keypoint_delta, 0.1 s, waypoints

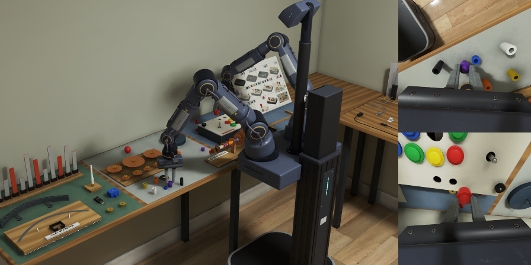R 100 1234 2849, -24 96 15, -53 0 -85, 23. L -126 1335 2251, -1 100 0, -98 -1 -21, 18. Base. Camera 1372, 0 44 90, 100 0 0

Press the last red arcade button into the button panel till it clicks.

R588510480502500496506500504 L499500501503501498503501498 B500500500
